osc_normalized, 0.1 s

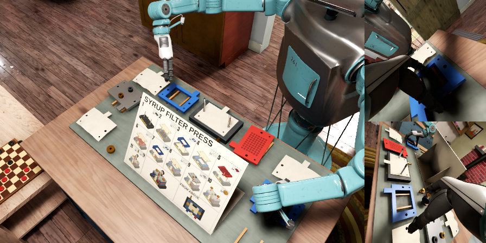R 618 -229 166, 0 0 -100, 30 95 0, 96, tips 15 -12 123, 21 106 124, 4 106 125. L 474 384 39, 0 0 -100, 89 45 0, 96, tips 15 15 122, 21 -105 124, 4 -107 124. Base. Camera 885 659 1012, -20 -58 -79, -93 37 -3

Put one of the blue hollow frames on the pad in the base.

[0.000, 0.000, 0.000, 0.000, 0.000, 0.000, -1.00, 0.000, 0.000, 0.000, 0.000, 0.000, 0.000, 0.000, 0.000, 0.000, 0.000, 0.000, 0.000, 0.000, 0.000, 0.000, -0.70, 0.000, -0.016, -0.003, 0.000, -0.032, -0.009, 0.000, 0.000, 0.000, 0.000, 0.000, 0.000]
